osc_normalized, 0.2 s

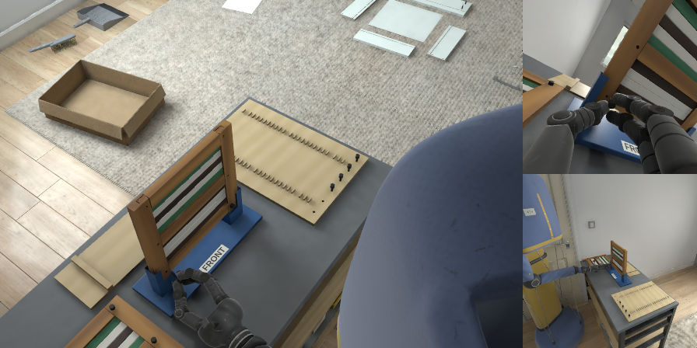R 426 471 81, 75 66 2, 58 -67 47, 0, tips 0 -12 177, 15 14 178, -15 5 176. Base. Camera -195 296 1189, 65 -1 -76, -5 -100 -2

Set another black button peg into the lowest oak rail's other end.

[0.041, -0.019, 0.001, 0.001, 0.002, -0.019, 1.00, 0.000, 0.000, 0.000, 0.000, 0.000, 0.000, 0.000, 0.000, 0.000, -0.012, -0.006, 0.016]
